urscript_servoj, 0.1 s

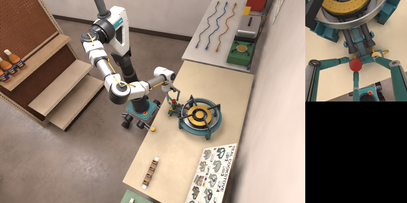R joints 77 31 -108 104 -124 66 39, 468 -51 90, 26 2 -97, -69 -70 -20, 39, tips 0 -27 199, 23 14 199, -21 12 198. Torso joints 524. Base. Camera 887 -695 1222, -41 41 -82, 83 54 -14
servoj([1.3376, 0.5490, -1.8818, 1.8118, -2.1642, 1.1479, 0.6797])
rq_move(198)
set_thumb([0.000, -0.027, 0.199])
set_index([0.023, 0.014, 0.199])
set_middle([-0.021, 0.012, 0.198])
set_torso([0.524])
set_base([0.000, 0.000, 0.0000])

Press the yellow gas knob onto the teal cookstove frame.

servoj([1.3379, 0.5483, -1.8814, 1.8129, -2.1641, 1.1490, 0.6810])
rq_move(188)
set_thumb([0.000, -0.030, 0.199])
set_index([0.025, 0.015, 0.199])
set_middle([-0.025, 0.015, 0.198])
set_base([0.000, 0.000, 0.0001])
